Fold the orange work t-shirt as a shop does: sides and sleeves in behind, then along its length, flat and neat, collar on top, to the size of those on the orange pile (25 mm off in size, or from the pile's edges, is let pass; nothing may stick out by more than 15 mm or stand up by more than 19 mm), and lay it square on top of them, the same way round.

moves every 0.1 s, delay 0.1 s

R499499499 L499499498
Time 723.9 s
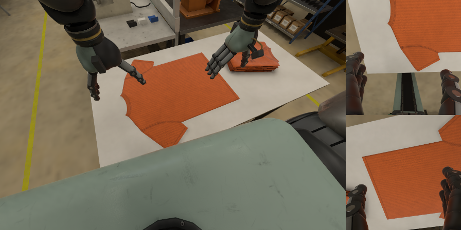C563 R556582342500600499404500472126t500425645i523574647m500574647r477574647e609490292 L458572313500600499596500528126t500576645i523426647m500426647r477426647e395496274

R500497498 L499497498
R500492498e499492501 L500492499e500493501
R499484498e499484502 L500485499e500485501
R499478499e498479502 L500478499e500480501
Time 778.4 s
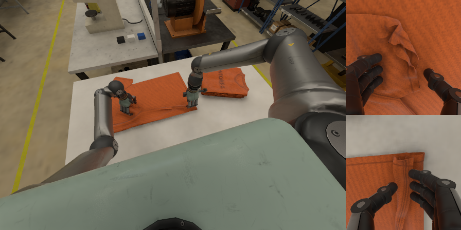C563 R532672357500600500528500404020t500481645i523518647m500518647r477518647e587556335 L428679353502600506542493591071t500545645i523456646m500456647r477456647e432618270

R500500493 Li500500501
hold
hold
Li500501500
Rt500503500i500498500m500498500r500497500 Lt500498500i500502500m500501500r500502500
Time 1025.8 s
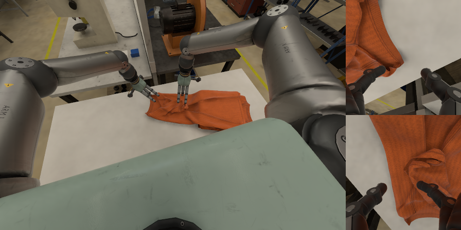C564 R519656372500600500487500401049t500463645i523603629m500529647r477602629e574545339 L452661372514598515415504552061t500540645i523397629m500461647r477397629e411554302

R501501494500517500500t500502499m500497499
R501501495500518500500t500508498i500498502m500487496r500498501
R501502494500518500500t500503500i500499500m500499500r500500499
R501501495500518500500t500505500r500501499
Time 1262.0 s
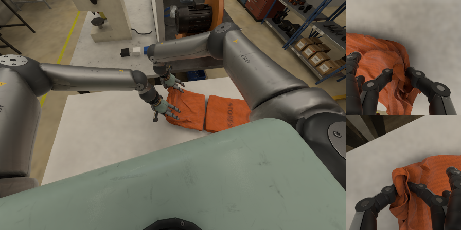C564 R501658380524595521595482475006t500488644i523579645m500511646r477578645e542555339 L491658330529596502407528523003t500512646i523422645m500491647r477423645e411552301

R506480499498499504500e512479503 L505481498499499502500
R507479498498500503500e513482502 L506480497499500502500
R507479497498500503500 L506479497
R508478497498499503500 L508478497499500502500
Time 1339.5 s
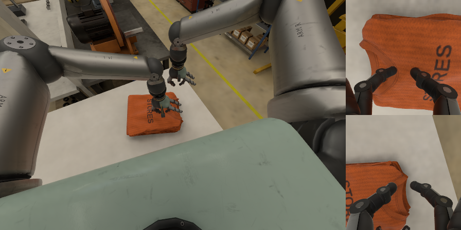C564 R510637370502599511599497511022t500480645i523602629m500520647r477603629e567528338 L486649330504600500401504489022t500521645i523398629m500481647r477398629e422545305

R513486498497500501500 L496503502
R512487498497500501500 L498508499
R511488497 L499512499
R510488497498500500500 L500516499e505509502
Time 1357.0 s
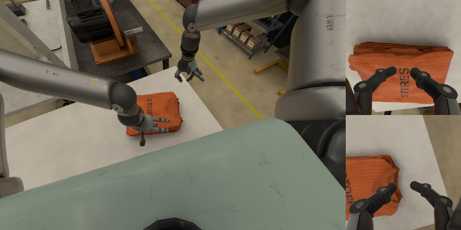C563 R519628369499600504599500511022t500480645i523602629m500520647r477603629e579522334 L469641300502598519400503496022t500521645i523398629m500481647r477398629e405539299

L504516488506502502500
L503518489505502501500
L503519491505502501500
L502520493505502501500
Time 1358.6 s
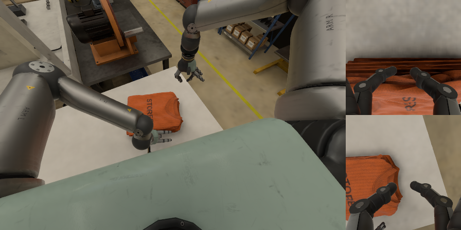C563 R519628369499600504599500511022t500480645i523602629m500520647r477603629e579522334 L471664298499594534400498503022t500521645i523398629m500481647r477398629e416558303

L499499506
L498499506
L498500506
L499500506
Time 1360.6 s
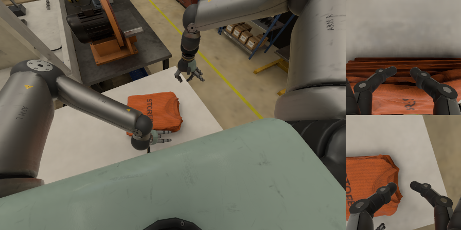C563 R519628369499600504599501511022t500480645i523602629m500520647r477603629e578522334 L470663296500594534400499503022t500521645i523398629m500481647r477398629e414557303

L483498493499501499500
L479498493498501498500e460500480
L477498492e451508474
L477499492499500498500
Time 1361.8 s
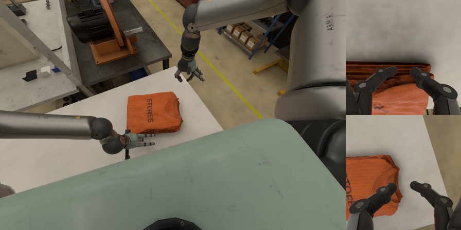C563 R519627370499600504599500511022t500480645i523602629m500520647r477603629e579522335 L447664292503595531400502504022t500521645i523398629m500481647r477398629e377562275

L497500503e497498496
L500499505e500499500
L500499506
L499499505
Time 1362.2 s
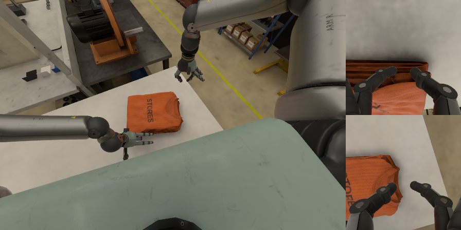C563 R519628370499600504599500511022t500480645i523602629m500520647r477603629e579522335 L445664294504595531400503504022t500521645i523398629m500481647r477398629e374562272

L499499505
L499499505
L500499505
L500500505
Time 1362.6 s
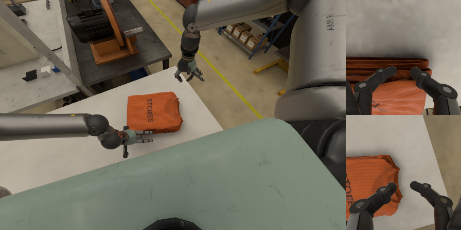C563 R519627369499600504599500511022t500480645i523602629m500520647r477603629e579522335 L445664297504595531400503504022t500521645i523398629m500481647r477398629e374561272

L499500506
L499499505
L499499503
L500499501
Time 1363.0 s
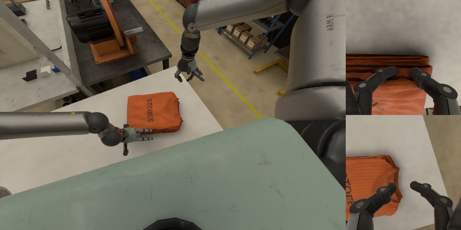C563 R519627369499600504599500511022t500480645i523602629m500520647r477603629e579522334 L444664299504595531400503504022t500521645i523398629m500481647r477398629e374561272

hold
hold
hold
L502499491
L503498483
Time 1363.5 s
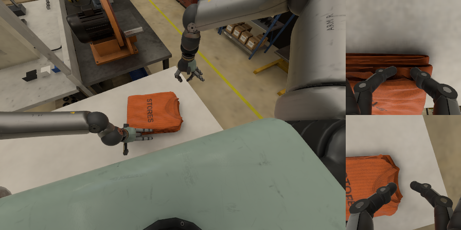C563 R519627369499600504599500511022t500480645i523602629m500520647r477603629e579522335 L444664299504595531400503504022t500521645i523398629m500481647r477398629e374561272

L502497481
L499496484
L495492489497500500500
L491488493495499499500
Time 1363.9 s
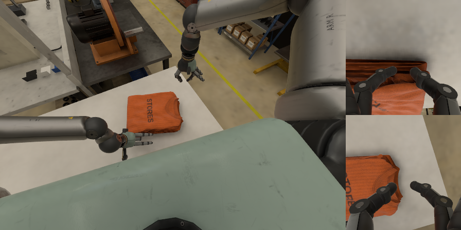C563 R519627369499600504599500511022t500480645i523602629m500520647r477603629e579522335 L444663292504595530400503504022t500521645i523398629m500481647r477398629e373562271

L488483496494498498500e490478490
L486479496494498498500
L484478496494498498500
L483478496494498498500
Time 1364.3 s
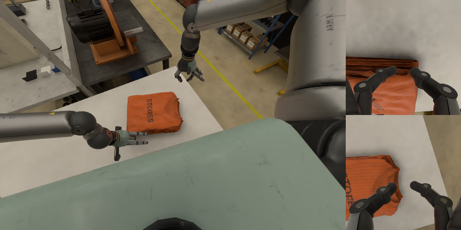C563 R519628369499600504599500511022t500480645i523602629m500520647r477603629e579522334 L438654290506598521400506500022t500521645i523398629m500481647r477398629e367552263

L483481496495498498500
L482483498496497498500
L481485499496498498500
L481485501496498498500
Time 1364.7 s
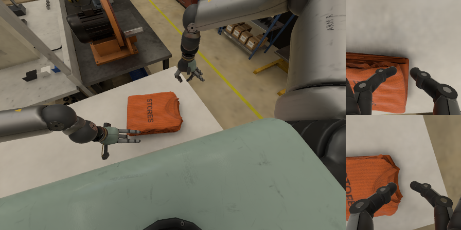C563 R519628370499600504599500511022t500480645i523602629m500520647r477603629e579522335 L431647290508598516400509497022t500521645i523398629m500481647r477398629e363547255

L480486502496498499500
L479487503497498499500
L479489504497498499500
L479490505497498499500
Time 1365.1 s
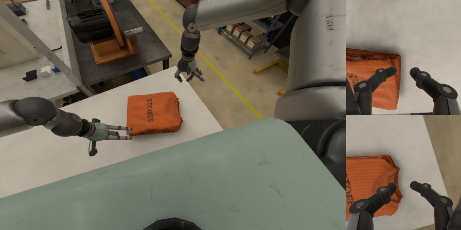C563 R519628370499600504599500511022t500480645i523602629m500520647r477603629e579522335 L421641291511599510401512493022t500521645i523398629m500481647r477398629e359543243

L481491505497498498500
L482492505497498499500
L484493505498499499500e501494497
L486494505498499499500
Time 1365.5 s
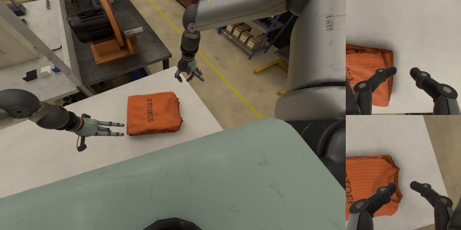C563 R519628370499600504599500511022t500480645i523602629m500520647r477603629e579522335 L414638293513599507401513490022t500521645i523398629m500481647r477398629e358542238

L492496503
hold
hold
hold
hold
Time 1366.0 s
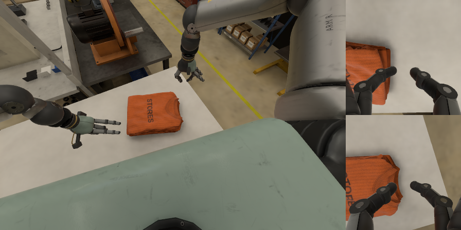C563 R519628370499600504599500511022t500480645i523602629m500520647r477603629e579523335 L411637295514599505402514489022t500521645i523398629m500481647r477398629e358541237

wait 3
L516500505500500501500
L531500511
L540501515500500502500
L541501516
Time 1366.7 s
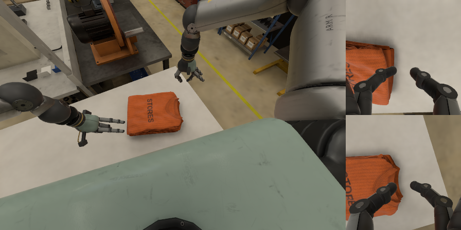C563 R520628370499600504599500511022t500480645i523602629m500520647r477603629e579523335 L417638297513599505401513489022t500521645i523398629m500481647r477398629e360540245

L542502516500500502500e522496551
L540504514e526495549
L537505513501500502500e528499545
L534506512501500502500
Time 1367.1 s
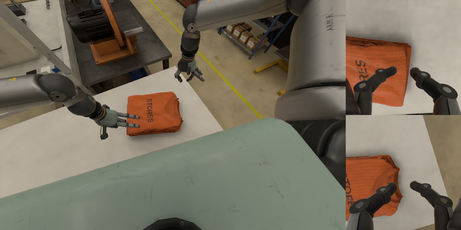C564 R519628369499600504599500511022t500480645i523602629m500520647r477603629e579522334 L436639305509599505401510489022t500521645i523398629m500481647r477398629e372538271

L529508511500500502500
L524510508500500502500
L518511506501500502500
L513511504501500502500
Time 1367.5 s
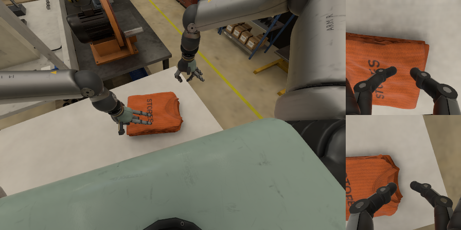C564 R519628369499600504599500511022t500480645i523602629m500520647r477603629e579522334 L448643309505600505401506489022t500521645i523398629m500481647r477398629e383541283

L508511502
L504513500500500501500
L501517499
L500521499
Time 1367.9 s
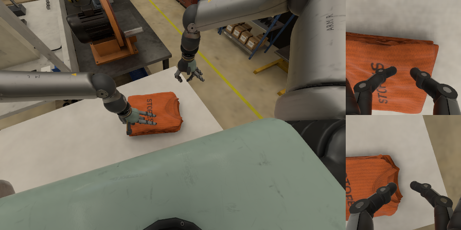C563 R519628369499600504599500511022t500480645i523602629m500520647r477603629e579522334 L451648311503600505401504489022t500521645i523398629m500481647r477398629e386544287

L500524501e504515503
L499525502e504514503
L499521502
L500515501
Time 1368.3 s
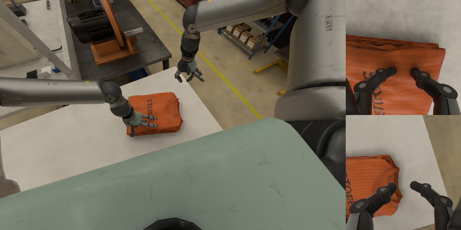C563 R519628369499600504599500511022t500480645i523602629m500520647r477603629e579523334 L451659311503600505401504489022t500521645i523398629m500481647r477398629e388551288

L500506500
L500500498
L500487499
L501475499
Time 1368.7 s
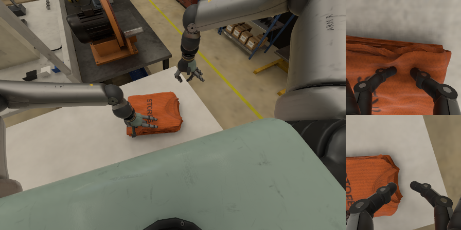C563 R519628369499600504599500511022t500480645i523602629m500520647r477603629e579522334 L451662312503600505401504489022t500521645i523398629m500481646r477398629e388553288

L505472499
L513475499
L526484499
L535494499e530497522
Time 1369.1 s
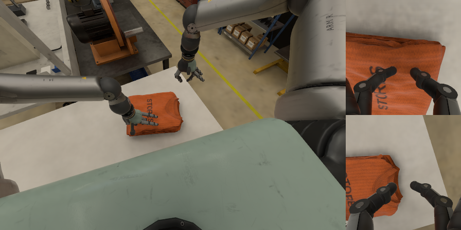C563 R519628369499600504599500511022t500480645i523602629m500520647r477603629e579522334 L453652312503600506401504489022t500521645i523398629m500481647r477398629e389547289

L530505499
L519513500
L508520500
L501524501
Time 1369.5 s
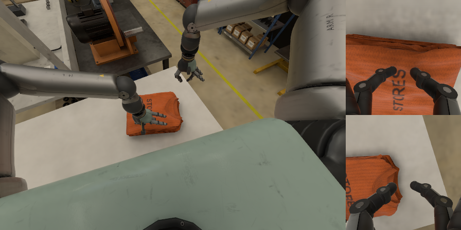C564 R519628369499600504599500511022t500480645i523602629m500520647r477603629e578522334 L465653312503600505401503489022t500521645i523398629m500481647r477398629e399548296

L498521502
L499515501
L499507500
L500500499
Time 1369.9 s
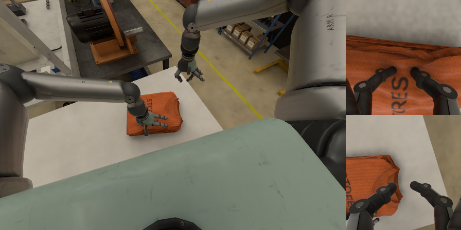C564 R519628369499600504599500511022t500480645i523602629m500520647r477603629e579522334 L466662313503600505401504489022t500521645i523398629m500481646r477398629e401555297

L500487499
L500475499
L505472500
L514476500
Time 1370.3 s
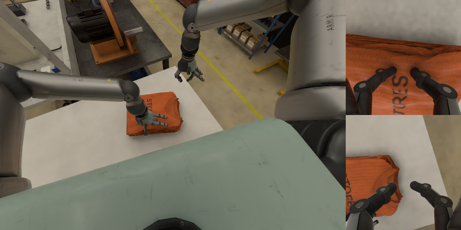C564 R519628369499600504599500511022t500480645i523602629m500520647r477603629e579522334 L466657313503600506401504489022t500521645i523398629m500481647r477398629e400552296

L528484501e524491513
L537494501e536496517
L532504501e530506513
L521513500e521511508
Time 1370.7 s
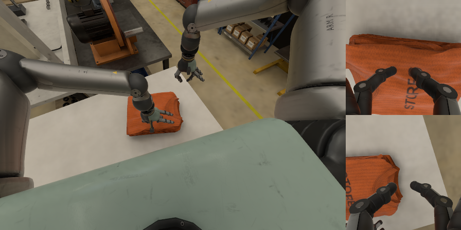C563 R519628369499600504599500511022t500480645i523602629m500520647r477603629e579522334 L476650314503600506401504489022t500521645i523398629m500481647r477398629e409548301

L508520501e510515503
L501524501
L498520501
L499515501
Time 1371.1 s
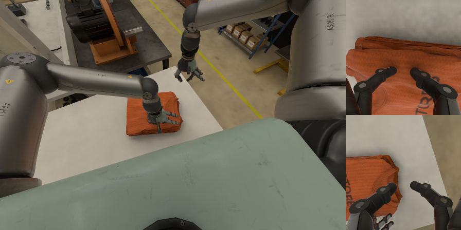C564 R519627369499600504599500511022t500480645i523602629m500520647r477603629e578522334 L482658315503600505401503489022t500521645i523398629m500481647r477398629e415553303

L499507500
L500500499
L499487499
L498475500
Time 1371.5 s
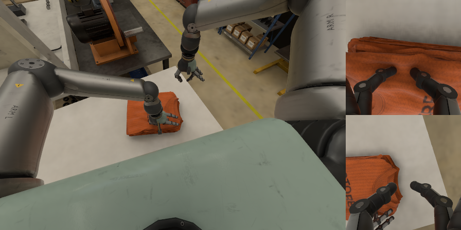C563 R519627369499600504599500511022t500480645i523602629m500520647r477603629e579522334 L482662316503600506401503489022t500520645i523398629m500481646r477398629e415556303

L492472502
L485476504
L478485507
L476493508e482490493
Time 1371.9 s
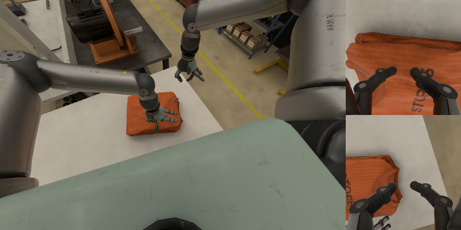C564 R519627369499600504599500511022t500480645i523602629m500520647r477603629e578522334 L478652317503600506401504489022t500521645i523398629m500481647r477398629e411549302

L474498508
L475499508
L478506507
L482513506
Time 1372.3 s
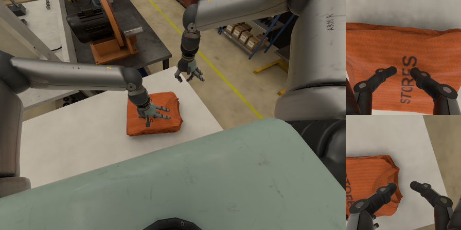C564 R519628369499600504599500511022t500480645i523602629m500520647r477603629e579522334 L468650321503600506401504489022t500521645i523398629m500481647r477398629e403546298

L490520504
L496524503
L500521501
L500514501
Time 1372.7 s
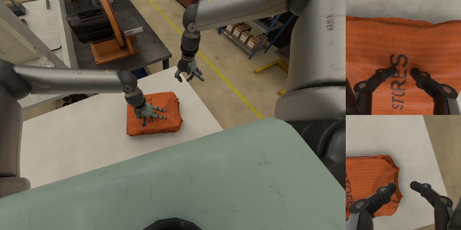C563 R519628369499600504599500511022t500480645i523602629m500520647r477603629e579522334 L463659323503600505401504489022t500521645i523398629m500481647r477398629e401551297

L500507500
L500499499
L499485499
L499473499e498480500
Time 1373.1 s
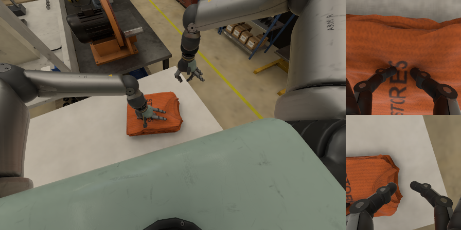C564 R519628369499600504599500511022t500480645i523602629m500520647r477603629e579522334 L463662324503600505401504489022t500521645i523398629m500481647r477398629e401554297

L500479499e499486500
L500492498e500497500
hold
hold
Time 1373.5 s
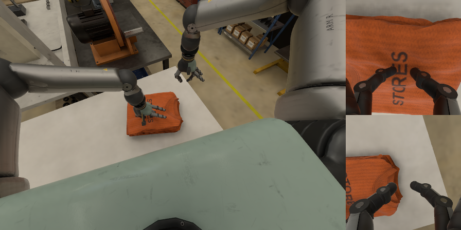C563 R519628369499600504599500511022t500480645i523602629m500520647r477603629e579522334 L463655324503600506401504489022t500521645i523398629m500481647r477398629e400549297

hold
L500499499
hold
L499499499
L499499499
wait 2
L496490496
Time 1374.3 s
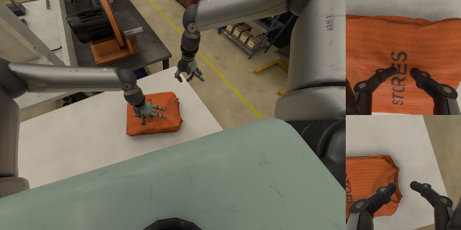C564 R519628369499600504599500511022t500480645i523602629m500520647r477603629e579522334 L463655324503600506401504489022t500521645i523398629m500481647r477398629e400549297

L493480493
L490476491
L487477489
L484480487
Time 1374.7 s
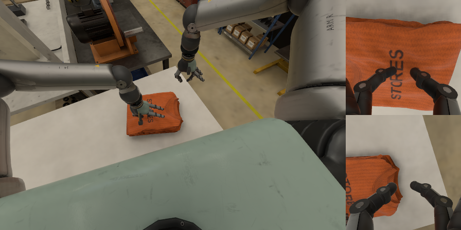C564 R519628369499600504599500511022t500480645i523602629m500520647r477603629e579522334 L460648322503600506401504489022t500521645i523398629m500481647r477398629e396545294

L482484484
L478487482500500499500e476490480
L475489479499500498500e472491475
L471489477499500498500e469494470
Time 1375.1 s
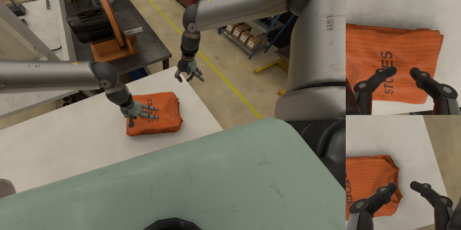C564 R519627369499600504599500511022t500480645i523602629m500520647r477603629e579522334 L453641316504600506401505489022t500521645i523398629m500481647r477398629e387539288

L468491476500500498500e468496465
L468495478500500498500
L467497480499500498500
L468498484499500498500
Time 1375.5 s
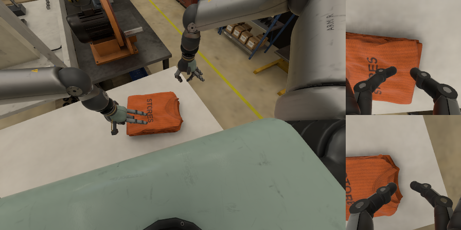C563 R519627369499600504599500511022t500480645i523602629m500520647r477603629e579522334 L438637306508600505401509489022t500521645i523398629m500481647r477398629e371538268

L468499485500500498500
L469500486
L470500487500500499500
L472499488500500499500e488502467
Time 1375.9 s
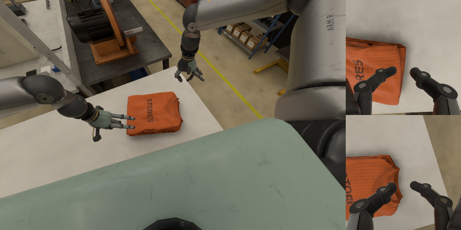C563 R519627369499600504599500511022t500480645i523602629m500520647r477603629e579522334 L426637300511599505401511489022t500521645i523398629m500481647r477398629e363539255

L474499489500500499500e491499471
L477499490500500499500
L480500491500500499500
L488500494
